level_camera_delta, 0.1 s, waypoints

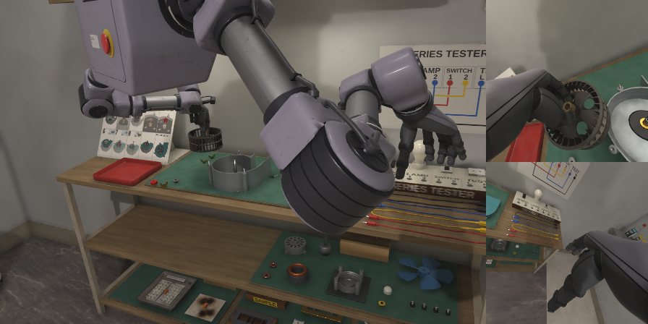R 323 332 722, 0 100 0, 82 0 57, 96, tips 15 -12 123, 26 105 124, 5 106 125, -16 106 122, -40 102 103. L -186 473 1467, 0 100 1, -10 1 -100, 16, tips 15 -32 124, 22 -64 125, 5 -62 125, -12 -43 56, -28 -40 51. Base. Camera 667, -3 38 92, 100 8 0

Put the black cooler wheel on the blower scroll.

R500500500500500500500t500500500i500500500m500500500r500500500l500500500 L523497486499501500486t503474489i499513496m500515493r500501500l500500500 B499500500
